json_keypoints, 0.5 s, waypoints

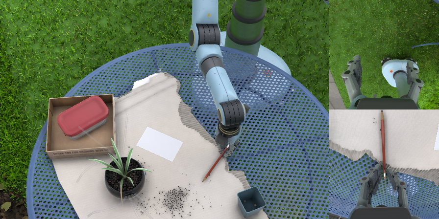R 588 -393 765, 0 1 -100, -84 -55 -1, 16. L 501 241 713, 0 0 -100, 0 -100 0, 104. Camera 1200 -826 2207, -49 18 -85, 36 93 -1
{"right": {"points": [588.0, -394.5, 884.8, 603.1, -383.5, 764.9, 573.0, -403.4, 764.7]}, "left": {"points": [500.9, 241.0, 832.5, 500.8, 179.0, 712.5, 500.8, 303.0, 712.5]}}

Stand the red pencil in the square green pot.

{"right": {"points": [588.4, -395.3, 861.0, 603.4, -385.2, 741.0, 573.3, -405.0, 741.0]}, "left": {"points": [500.9, 240.9, 832.5, 500.8, 178.9, 712.5, 500.8, 302.9, 712.5]}}
